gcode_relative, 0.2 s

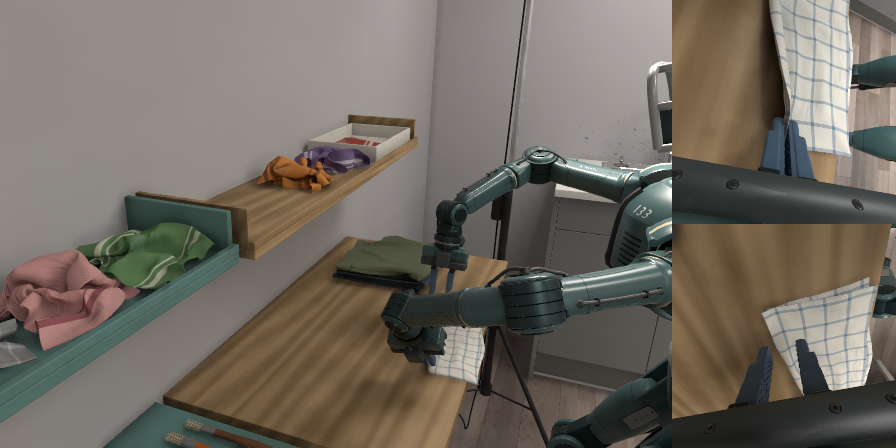R 522 -43 869, 2 24 -97, -100 -7 -3, 27. L 482 191 826, -17 -57 -80, -98 0 21, 3. Base. Camera 242 1232 1509, 38 -86 -33, -91 -41 1

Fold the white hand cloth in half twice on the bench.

T1 G91 G1 X-8.0 Y4.3 Z5.3 A-2.8 B-3.8 C6.6 S26.7
T2 G91 G1 X0.0 Y0.0 Z0.0 A0.0 B0.0 C0.0 S0.0
